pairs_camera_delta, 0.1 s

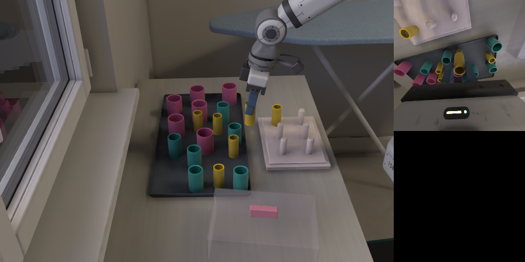R 139 -64 1223, -15 79 59, -19 56 -80, 26. Camera 821, -4 -82 -57

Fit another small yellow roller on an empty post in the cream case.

position x=+46 y=-18 z=+22 rotation rx=+0.4 ry=+3.3 rz=+1.9 grip=-5
